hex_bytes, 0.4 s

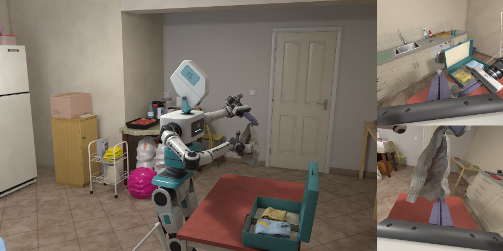R 394 612 2052, 52 43 74, 84 -8 -54, 2. L 440 429 2122, 57 46 -67, -76 0 -65, 3. Base. Camera 895, 0 21 98, 100 0 0

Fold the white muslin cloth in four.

70D81A6387D05B46ABFFF68C80D83390070374EF78800800800
